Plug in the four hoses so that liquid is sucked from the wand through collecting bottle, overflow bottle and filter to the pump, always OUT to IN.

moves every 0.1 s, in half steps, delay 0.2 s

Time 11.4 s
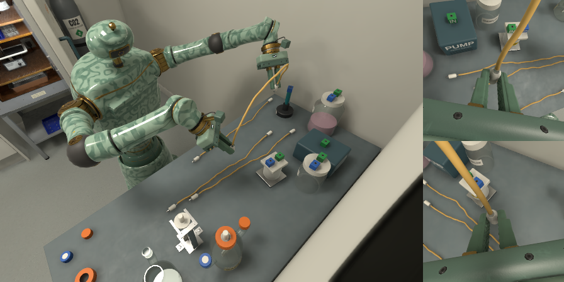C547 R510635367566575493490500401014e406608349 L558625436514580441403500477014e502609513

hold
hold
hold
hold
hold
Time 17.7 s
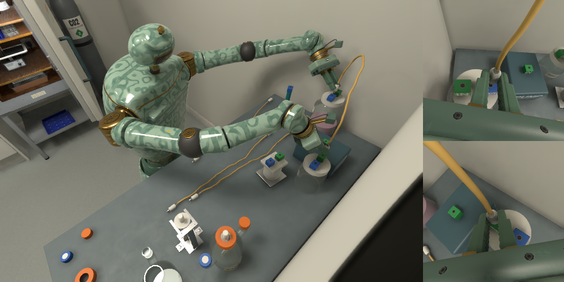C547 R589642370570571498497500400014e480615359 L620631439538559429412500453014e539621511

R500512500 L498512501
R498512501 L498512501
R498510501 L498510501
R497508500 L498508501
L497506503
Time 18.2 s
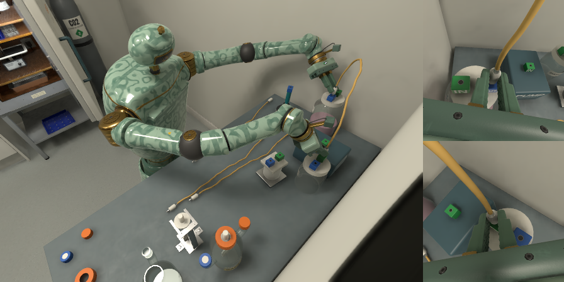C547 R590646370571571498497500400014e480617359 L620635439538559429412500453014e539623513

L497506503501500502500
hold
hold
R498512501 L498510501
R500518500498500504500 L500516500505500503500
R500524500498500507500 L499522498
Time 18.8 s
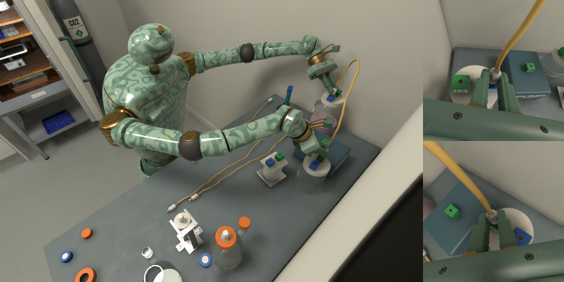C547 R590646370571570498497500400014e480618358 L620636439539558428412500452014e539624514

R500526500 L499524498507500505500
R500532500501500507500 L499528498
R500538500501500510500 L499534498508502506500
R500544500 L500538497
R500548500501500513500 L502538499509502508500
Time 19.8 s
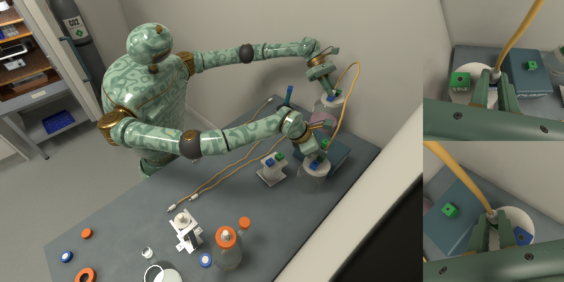C547 R590649370571571497496500400014e481619360 L620638439539559429412501452014e539625513

R498498501 L498498501498500501500e499490511
R498498501500500500518e499490498 L496496501500500500518e498494504
hold
hold
R497498500
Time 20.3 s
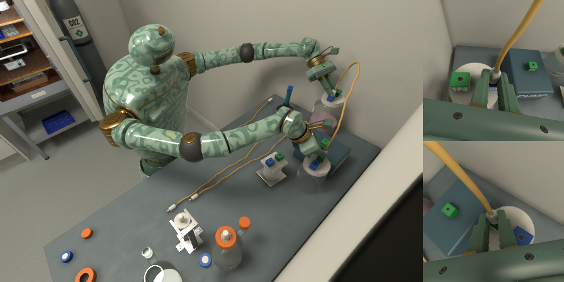C547 R590649370571570497496500400023e480618358 L620638439540558429413501451016e538624515

R494496500 L497498503
R477480501 L487484519
R454460503 L476468540501500502500
R424448508 L469464546507500505500
R400448513 L469470541514502507500
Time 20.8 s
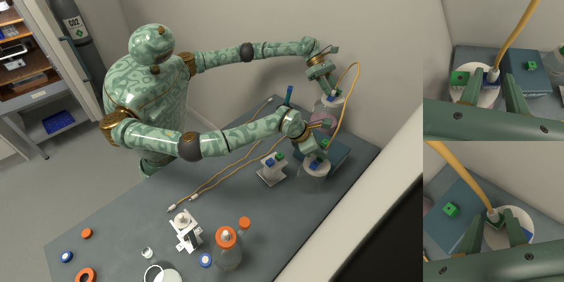C547 R588647370571570497496500400032e479616356 L619636441540558429413501451032e538624517

R384458517501500507500 L469478538521502511500
R377466520502498514520e436448445 L466482543525504513520
R372478527502492520500 L460488548529512515500
R368490531501488526500 L454496551536522516500
R369506533499482533500 L450504552541532517500
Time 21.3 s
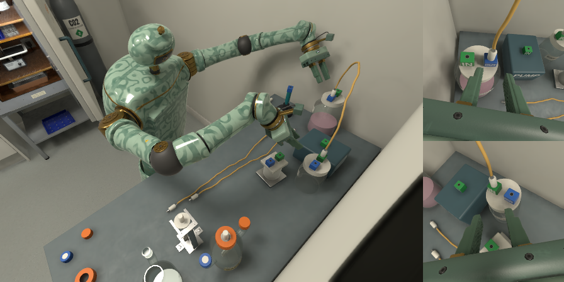C547 R563635374569573497496500400050e464606338 L611629452535570437412501452037e536617523

R373518534499478535500 L448510553546538516500
R380528536498478537500 L448514556546540513500
R387534535496478538500 L451520556548542509500
R394542534495476539500 L453524555548544506500
R401548533493474538500 L457526554548544503500
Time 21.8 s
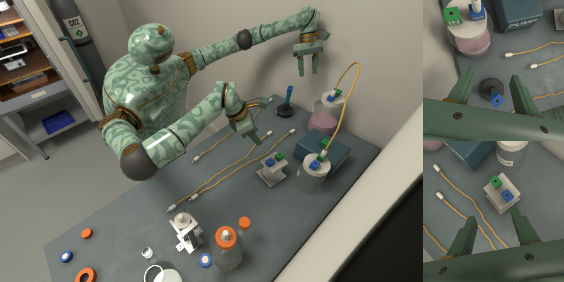C547 R530637382548588505512499401052e451598330 L598630466510592461402501478052e535609519

R407554531490474538500 L460530554547544499500
R411558533489476536500 L461532553547546496500
R416562531488476535500 L461534553546546492500e486496539
R417566530488474535500 L463538551545546487500e481496548
R420570530485474534500 L465542552544544483500e478504554
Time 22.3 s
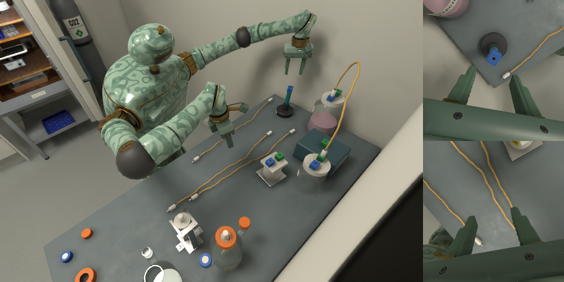C547 R505650390516599505533499406052e451597331 L587637481501600501402501518052e534607522

R421574532484476533500 L467544550541544480500e480514553
R421580532482476531500 L466552552537544478500
R423584530483476529500 L466558549536544477500
R434578528486480523500 L469556543530536479500
R448562522488486516500 L474546534521526484500
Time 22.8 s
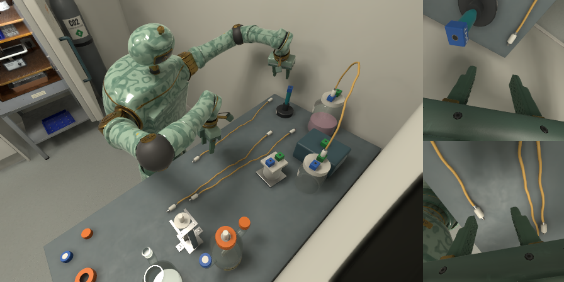C547 R484669398487599491553499415052e461600339 L578648494524591533417501556052e529610537

R468536512494492508500 L483528517509514492500
hold
L499500498500500500500
hold
L498500501
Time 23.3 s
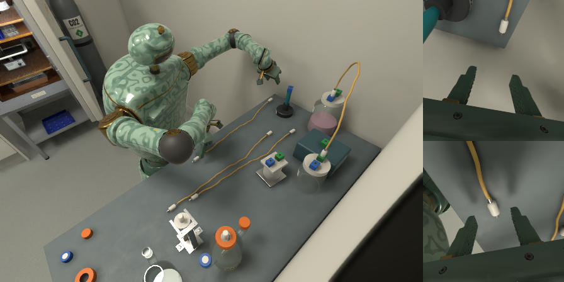C547 R473682402476595480563499422052e471605347 L573658501542582540431500573052e524618546

R501500502 L498502501
R500502500e500500503 L500502500e499494498
Re498498504 Le497488497
Re497494505 Le495482497
Re495494507 L497502500e495480497
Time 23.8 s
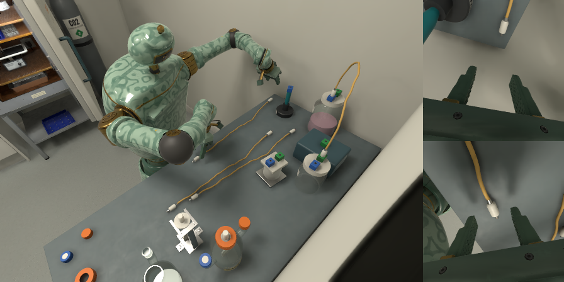C547 R473682402476595480563500422052e471605347 L573658501542582540431500572052e524618546

R500502500500500500500e494494505 Le495476497
Re494494505 Le495478497
Re492494507 L499500498e495480497
Re490490506 Le495476497
R497498500e490490506 Le493470495
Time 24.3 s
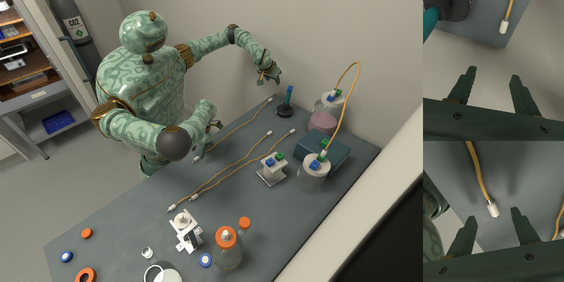C547 R473683402476595480563500422052e469603348 L573658501542582540431500572052e522612545

R497498500500500500500e490490506 Le493472495
Re491492505 L500498500e495478497
Re494494505 Le496484498
R500498500
hold
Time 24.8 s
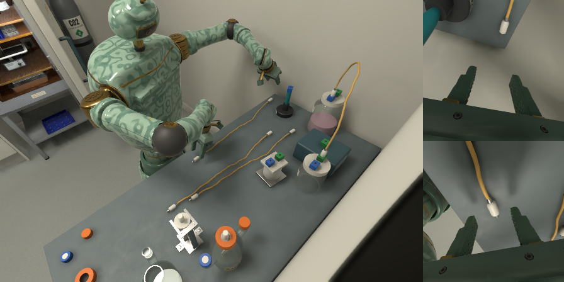C547 R473682402476595480563500422052e467601350 L573658501542582540431500572052e521606544

hold
hold
hold
hold
R495492497488494513500 L501528507506510492500
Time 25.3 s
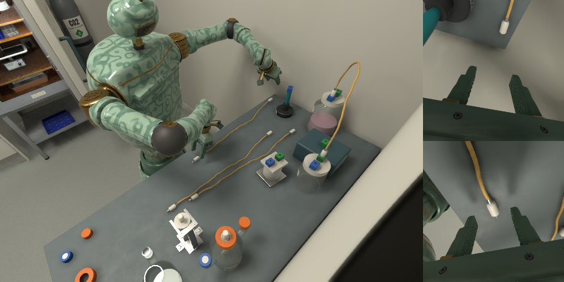C547 R473682402476595480563500422052e467600350 L573658501542582540431500572052e521605544

R490486495476488527500 L502560514514518485500
R490488495472486532500 L505582517514522482500
R490492495474488528500 L505584514512520484500
R493498495483492517500 L501576507508512488500
R497504497492496507500 L498558501503506495500e502518490
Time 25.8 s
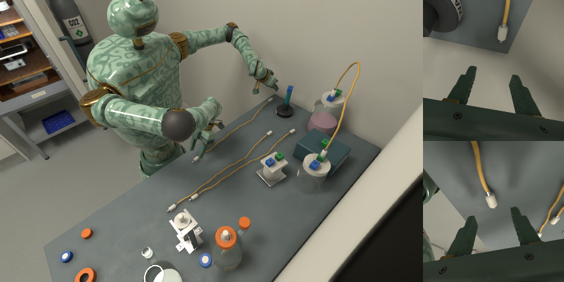C547 R471680401462585464569500427052e472598360 L574671504554574540440500580052e519610546

L497532500
hold
hold
L500498500
R498502501500500500475 L500500500500500500480
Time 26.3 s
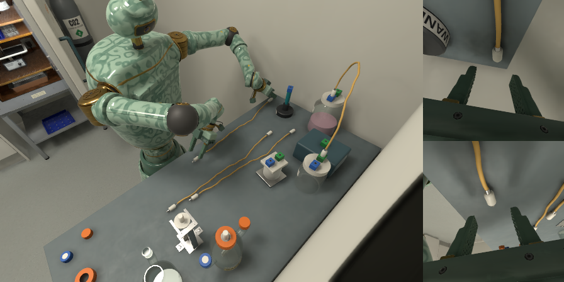C547 R471681400459581458571500429052e474598366 L574681504559571540444500583052e519615545

R498514501500502500500 L500514500
R501528502 L500530500497500500500
R501534502 L500536500
R500532500 L500530500
R499524498 L497524500
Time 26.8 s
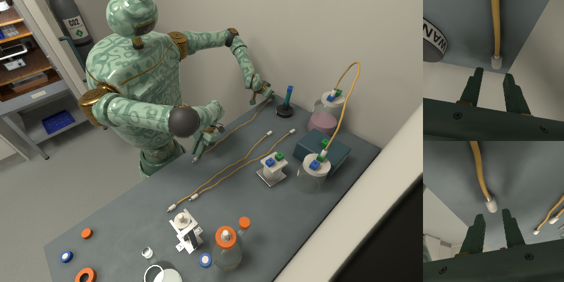C547 R471685401458581459570500428027e475600366 L574685504558571539444501583032e520616544

R497518500 L497518500
hold
R500502500 L500502500
hold
R500500500500500500473 L500500500500500500468
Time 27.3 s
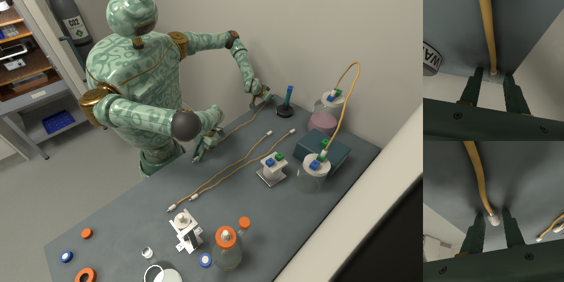C547 R471690401458581459570500429027e475605367 L574690504559571539444501583032e520619543

hold
hold
hold
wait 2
R507472499505500496500 L492478494497500505500
R517442495509500492500e486458469 L482456486494500511500
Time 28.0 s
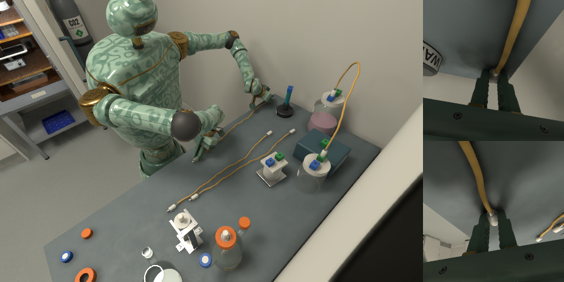C547 R471690401458581459570500429014e475605367 L574690504559571539444501583014e520619543

R530416492514502485500e476440455 L473436473489500518500
R542404487518502481500e464432441 L467426460484498524500
R556398482524506476500 L463422442477488531500
R567404479527510471500 L459422429472478538500
R577412475529512466500 L459426417468470539500
